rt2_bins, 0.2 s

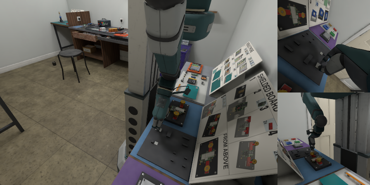R 83 -231 31, 2 -1 -100, 0 -100 1, 0, tips 16 36 124, 16 58 125, 6 43 74. Base. Camera 166 -620 483, -36 73 -58, 89 46 4

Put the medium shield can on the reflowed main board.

0 128 129 128 128 128 128 250 128 128 128 128 128 128 128 128 128 128 128 128
